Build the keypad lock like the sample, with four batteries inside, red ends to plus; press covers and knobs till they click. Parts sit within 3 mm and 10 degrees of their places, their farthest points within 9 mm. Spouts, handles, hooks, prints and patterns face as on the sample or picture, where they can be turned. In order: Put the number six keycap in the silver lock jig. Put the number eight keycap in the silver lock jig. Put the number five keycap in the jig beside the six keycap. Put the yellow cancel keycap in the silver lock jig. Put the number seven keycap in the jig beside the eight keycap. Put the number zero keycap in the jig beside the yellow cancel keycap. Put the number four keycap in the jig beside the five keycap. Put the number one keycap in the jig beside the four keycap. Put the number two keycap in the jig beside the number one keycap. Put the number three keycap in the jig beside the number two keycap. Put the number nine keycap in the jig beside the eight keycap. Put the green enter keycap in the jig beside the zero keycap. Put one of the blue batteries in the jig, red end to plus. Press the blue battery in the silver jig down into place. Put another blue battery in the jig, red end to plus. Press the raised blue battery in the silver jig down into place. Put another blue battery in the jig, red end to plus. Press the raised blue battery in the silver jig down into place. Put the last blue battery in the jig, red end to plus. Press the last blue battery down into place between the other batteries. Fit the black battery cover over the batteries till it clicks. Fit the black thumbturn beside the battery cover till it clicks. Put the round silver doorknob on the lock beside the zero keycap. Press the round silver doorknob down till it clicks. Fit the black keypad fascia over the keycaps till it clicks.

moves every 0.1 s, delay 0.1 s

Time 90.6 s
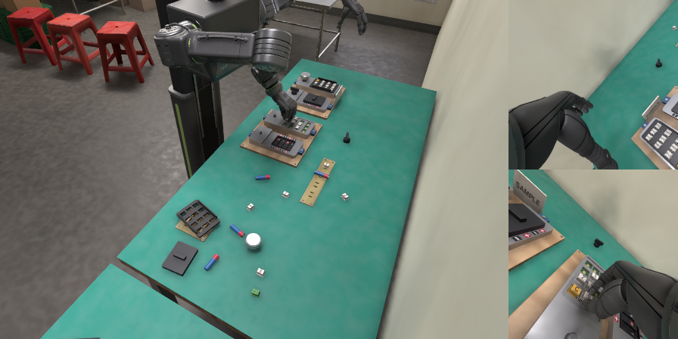C546 R530680493502600500587498451001t513530604i514549605m506538553r491536547l482535543e509591445 L593625568500600500421500561081t513510603i518411604m503410605r489410602l476412586e528614629

hold
hold
R499500500t501508498i501492498
R498501500t500503499i500497499
Rt500499500i500501500
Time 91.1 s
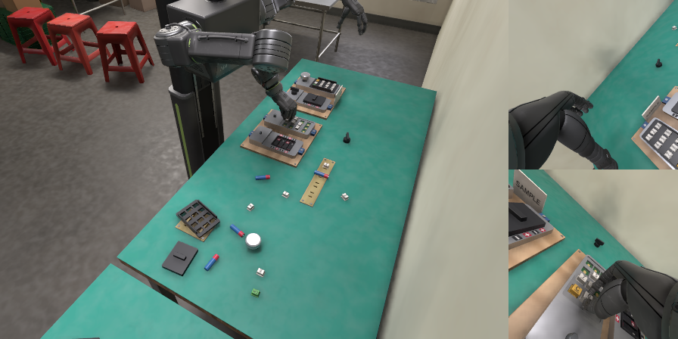C546 R530680493502600500587498451001t513529604i513549605m506538553r491536547l482535543e509591445 L593625568500600500421500561081t513510603i518411604m503410605r489410602l476412586e528614629

R499500500t500499500
R499499500t500498500i500502500
R499498500
R499497500
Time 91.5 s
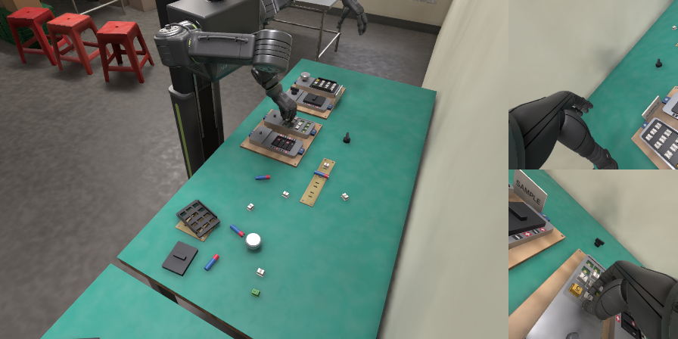C546 R530680494502600500587498451005t513527604i513551605m506538553r491536547l482535543e509591445 L593625568500600500421500561081t513510603i518411604m503410605r489410602l476412586e528614629

R499495500t500499500m500499502r500499502l500500501
R498487500t500499500i500501500m500499503r500499503l500499503
R497479497t500498500m500499506r500498506l501498504e494482494
R493476482500501500500i500501500m500500503r500500504l501499504e487479481
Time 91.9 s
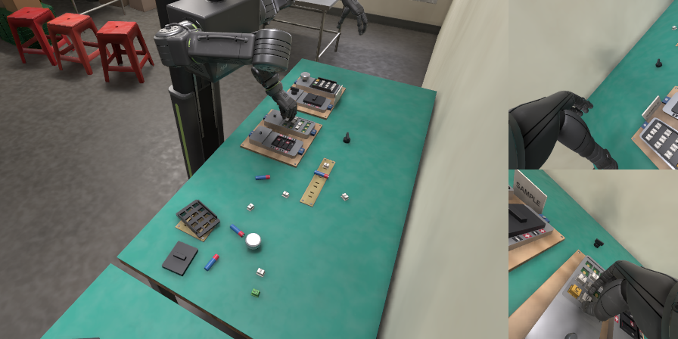C546 R530678494502600500587498451006t513526604i513553605m506537555r492535549l482534545e509589444 L594625568500600500421500561081t513510603i518411604m503410605r489410602l476412586e528615629

R488479466500502500500m500498504r500500502l500500503e479479468
R482487450500503500500i499501500m500499503r500500502l500500502e472478459
R478494440500503500500e466480456
R477498436500504500500m499500502r500500502l500500501e461483454
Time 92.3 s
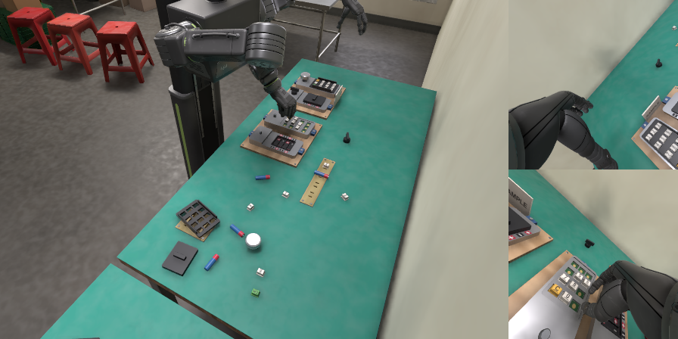C546 R527672483503600500586498449007t513525604i513554605m506536560r492534553l482533549e501582433 L593625568500600500421500561081t513510603i518411604m503410605r489410602l476412586e528615629

R476500435500504501500l500500501e456486453
R476501435500504501500m500501501r500500501
R475502435500504501500m500501501
R475502434499504501500e437497454
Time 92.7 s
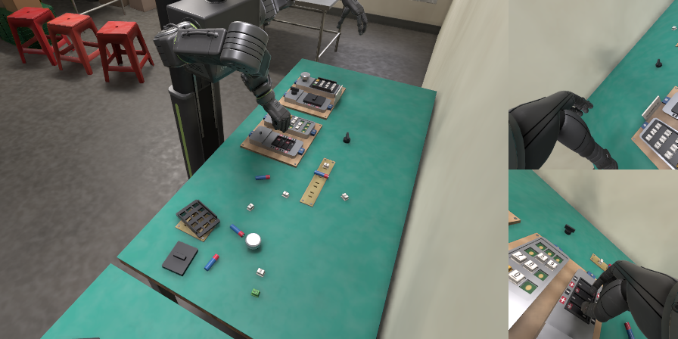C546 R521672465502600501584499446007t513525604i513554605m505536561r492534555l482533550e490579421 L593625568500600500421500561081t513510603i518411604m503410605r489410602l476412586e528615629

R476502434499504501500e425505452
R476502434500504501500e412517454
R476503435500504500500e405525460
R475503434500504500500e400530470
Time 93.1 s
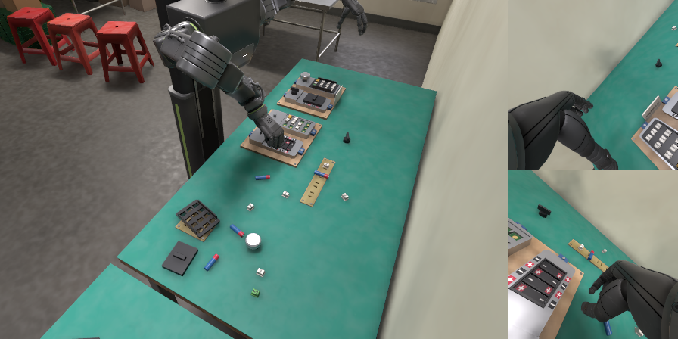C546 R513673442501600501582500442008t513525604i513554605m505536562r492534555l482533550e460582403 L593625568500600500421500561081t513510603i518411604m503410605r489410602l476412586e528615629

R475503434499504500500e400534481
R475503434499504500500e404536492
R475503434499504500500e412537502
R475503433499504501500e423535509
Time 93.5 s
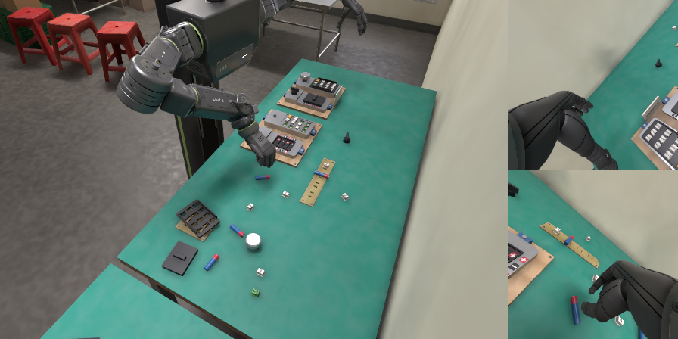C546 R506674421501600501579500439008t513525604i513554605m505536562r492534555l482533550e429593398 L593625568500600500421500561081t513510603i518411604m503410605r489410602l476412586e528615629

R476504434499504501500e434531512
R477508438e451526513
R480513446499502500500e466519510
R485519463e483515506 Le500502500
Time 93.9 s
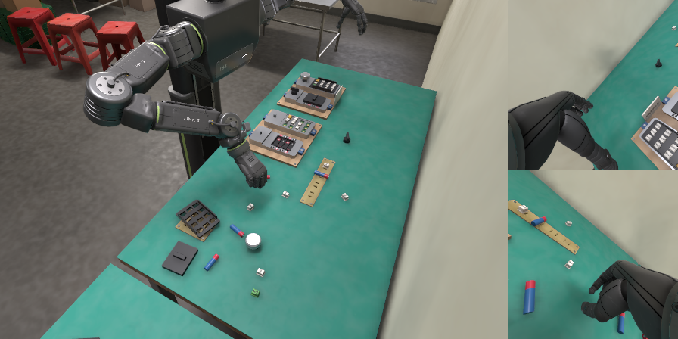C546 R499676401500600501577501436008t513525604i513554605m505536562r492534555l482533550e412601402 L593625568500600500421500561081t513510603i518411604m503410605r489410602l476412586e528615629

R492521480e495513503
R496517493500501500500
hold
hold
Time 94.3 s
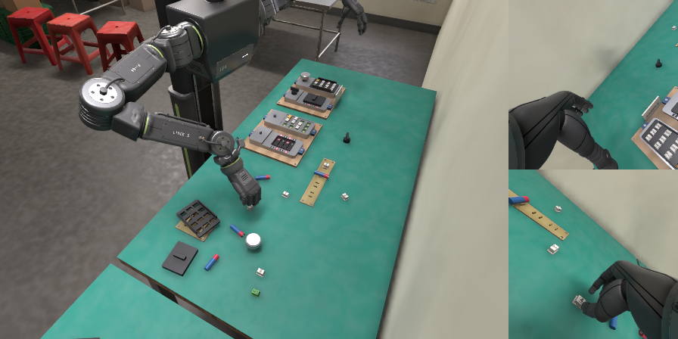C546 R496682394500600500576500435008t513525604i513554605m505536562r492534555l482533550e410604403 L593625567500600500421500561081t513510603i518411604m503410605r489410602l476412586e529615629

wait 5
R500499501
hold
hold
hold
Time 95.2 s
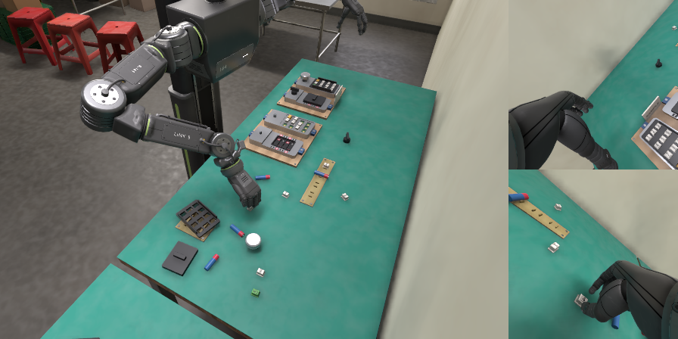C546 R496682394500600500576500435008t513525604i513554605m505536562r492534555l482533550e411605402 L593625568500600500421500561081t513510603i518411604m503410605r489410602l476412586e529615629

R499505500t500498500i500501500
R499509501
R499512501
R499511501e502507500
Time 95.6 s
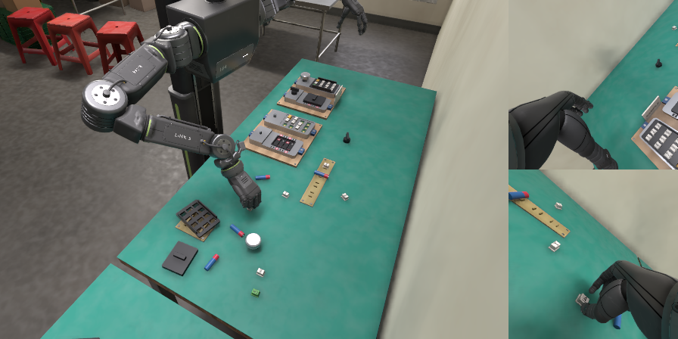C546 R496684394500600500576500435010t513523604i513555605m505536562r492534555l482533550e412605402 L593625568500600500421500561081t513510603i518411604m503410605r489410602l476412586e529615629

Re501506500
R499504500
hold
hold
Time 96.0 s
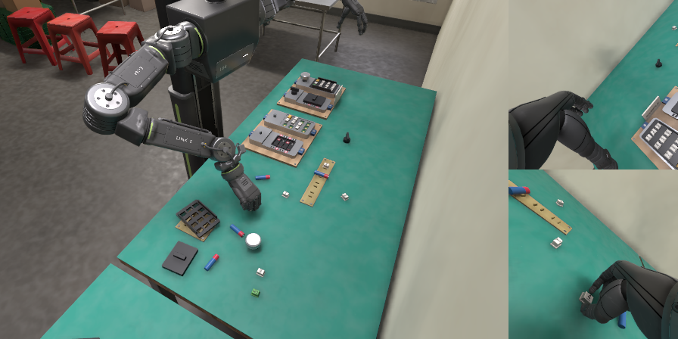C546 R496686394500600500576500435010t513523604i513555605m505536562r492534555l482533550e412607402 L593625568500600500421500561081t513510603i518411604m503410605r489410602l476412586e529615629

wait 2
Rt500504500i500495500
R499499501500498500500
Rt500504500i501495500
R499498500t500503500i501496500
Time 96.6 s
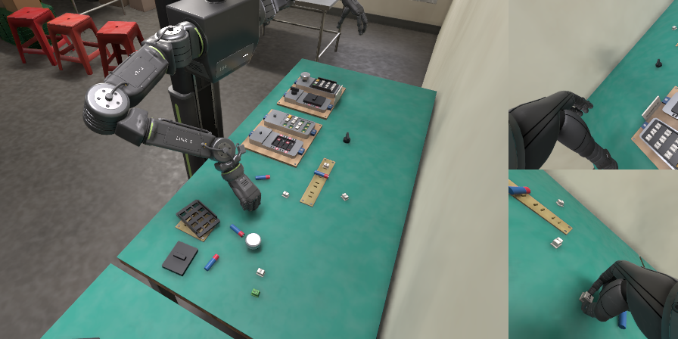C546 R496686394500600500577500436004t513527604i513551605m505536562r492534555l482533550e412607402 L593625568500600500421500561081t513510603i518411604m503410605r489410602l476412586e529615629

R499489500t500503500i500498500
R501479503t500500501
R508474518499499499500t500503499i500495498
R516475535499498499500t501508497i502490496m500500498r500500498l501500498
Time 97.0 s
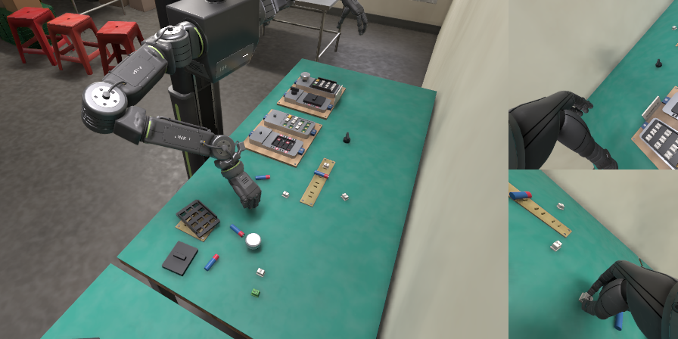C546 R497683394500600500577500436003t513527605i513549606m505536562r492534555l482533550e411606403 L593625567500600500421500561081t513510603i518411604m503410605r489410602l476412586e529615629

R523481550t501511496i502489496m500500497
R528487558500497500500t501511496r500500498e541500488
R530491563500496500500t501511497m500500497r500500498l501500498e552500487
R531493565500496499500r500500498e559501488
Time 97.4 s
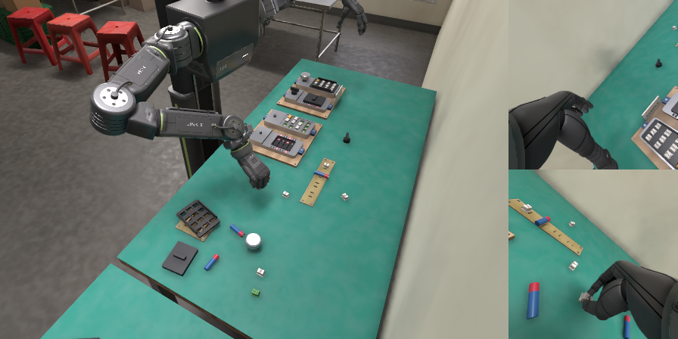C546 R505677412500600499579499439001t513528604i514548605m505537559r492534552l482533547e421606399 L593625568500600500421500561081t513510603i518411604m503410605r489410602l476412586e529615629

R530493565500496499500i502489496m500500497r500500498l500500498e566502492
R530493565500496499500
R530493566500496499500m500500497r500500498l500500498
R530494566500496499500e582498508
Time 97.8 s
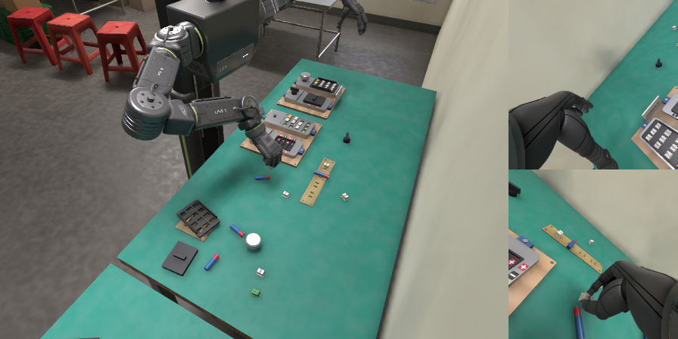C546 R514675429501600499581499442001t513528604i514548605m505537556r492534550l482533546e436606397 L593625568500600500421500561081t513510603i518411604m503410605r489410602l476412586e529615629

R530494566501496499500e589485517
R530493565500496499500i501490496m500501498r500501498l500501499e594473527 Le500500500
R530493565500496500500e592466537
R530493565500496500500e589462550
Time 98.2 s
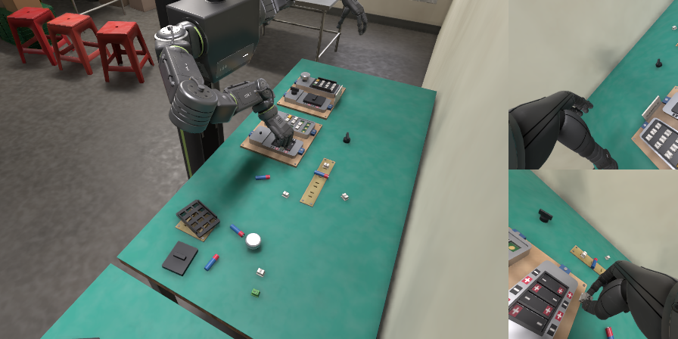C546 R525673453502600499584498446002t513528604i514548605m505538553r492535548l482534544e471601404 L594625568500600500421500561081t513510603i518411604m503410605r489410602l476412586e528615629

R530494565500496500500e582460559
R530494565500496499500e573460567
R529494565500496499500e562463571
R529495564500496499500e550483565
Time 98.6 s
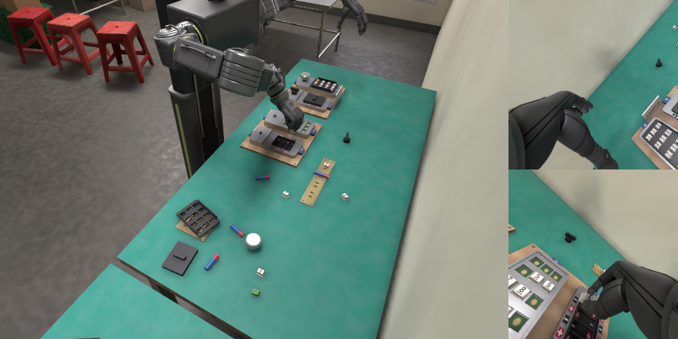C546 R536671473502600499586498449002t513528604i514548605m505538553r492535548l482534544e495589423 L594625568500600500421500561081t513510603i518411604m503410605r489410602l476412586e528615629

R527499561e538510550
R524505554500497499500e529526538
R516514537e520531527
R509519520t502511496r499501499l500501499e512528516
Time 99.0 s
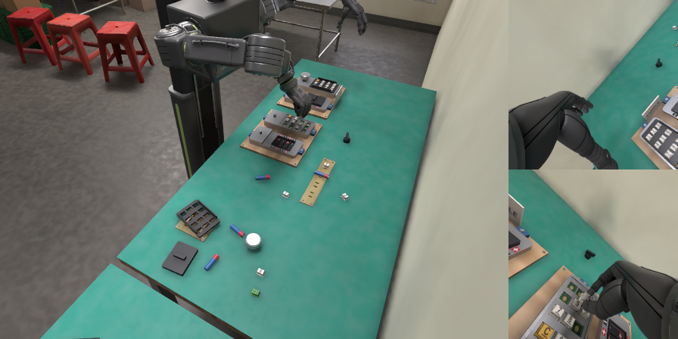C546 R543672489502600498587497451002t513528604i514548605m505538553r492535548l482534544e505590436 L594625568500600500421500561081t513510603i518411604m503410605r489410602l476412586e529615629

R503517508
hold
hold
hold
